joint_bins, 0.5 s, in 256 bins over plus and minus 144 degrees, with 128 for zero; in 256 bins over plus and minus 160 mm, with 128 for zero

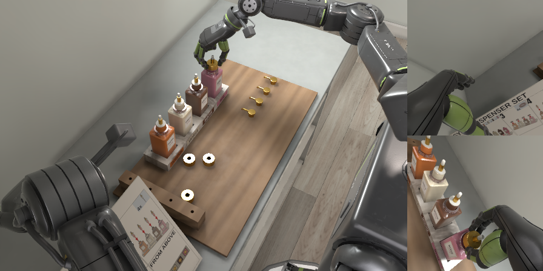R joints 89 57 -85 75 101 -59 -20, 592 -327 159, -1 0 -100, 82 58 0, 27, tips 14 26 124, 24 67 125, 6 69 124, -10 40 59, -21 41 53. L joints -13 125 36 94 112 -71 25, 466 354 412, 0 0 -100, -100 0 0, 96, tips 15 12 123, 21 -106 124, 4 -106 125, -13 -107 122, -28 -104 102. Torso joints 440. Base. Camera 158 455 920, 32 -54 -78, -86 -51 -1

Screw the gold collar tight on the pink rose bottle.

132 127 122 140 97 120 189 33 129 129 128 128 128 128 128 128 128 128 129 127 127 128 126 128 128 128 128 128 128 128 255 128 128 128 128 128 128 128 128 128 128 128 128 128 128 128 128 128 128 128
